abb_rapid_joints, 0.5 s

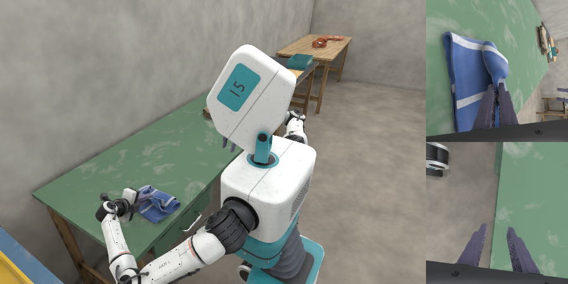R joints 68 73 -51 118 -94 100 -50, 420 -350 931, 18 1 -98, 98 2 18, 40. L joints 44 41 -42 82 -74 63 21, 559 103 854, 19 -85 -50, -2 -51 86, 7. Torso joints 292. Base. Camera -203 632 1681, 51 -69 -52, -81 -58 -2
T_ROB_R: MoveAbsJ [68.2,73.1,-51.3,118.0,-94.0,100.4,-49.6], vmax, fine, tool0;
T_ROB_R: g_MoveTo 40.3;
T_ROB_L: MoveAbsJ [44.4,40.5,-41.8,82.4,-74.3,62.9,20.7], vmax, fine, tool0;
T_ROB_L: g_MoveTo 7.4;
Set_torso [292.0];
Set_base [0.0,0.0,0.0];

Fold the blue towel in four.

T_ROB_L: MoveAbsJ [43.7,41.1,-41.1,82.1,-73.3,62.9,19.9], vmax, fine, tool0;
T_ROB_L: g_MoveTo 4.1;
Set_base [0.1,0.0,0.0];
